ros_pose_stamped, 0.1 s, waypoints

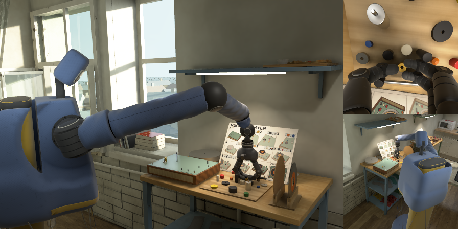R 933 -217 22, 0 0 -100, -51 86 0, 8, tips 0 -16 158, 15 16 161, -15 13 159. Base. Camera -71 -1486 623, 41 90 -15, 91 -42 -3
pose: {position: {x: 0.9325, y: -0.2170, z: 0.0216}, orientation: {x: 0.265, y: -0.964, z: 0.001, w: 0.001}}
gripper: {position: 0.0079}
thumb: {thumb_x: 0.0000, thumb_y: -0.0159, thumb_z: 0.1580}
index: {index_x: 0.0152, index_y: 0.0158, index_z: 0.1610}
middle: {middle_x: -0.0152, middle_y: 0.0131, middle_z: 0.1591}
base: {forward: 0.0000, left: 0.0000, turn_left: 0.000}

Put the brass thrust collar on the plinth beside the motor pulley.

pose: {position: {x: 0.9291, y: -0.2134, z: 0.0952}, orientation: {x: 0.265, y: -0.964, z: 0.002, w: 0.001}}
gripper: {position: 0.0000}
thumb: {thumb_x: 0.0000, thumb_y: -0.0121, thumb_z: 0.1560}
index: {index_x: 0.0152, index_y: 0.0089, index_z: 0.1577}
middle: {middle_x: -0.0152, middle_y: 0.0115, middle_z: 0.1591}
base: {forward: 0.0002, left: -0.0002, turn_left: 0.000}
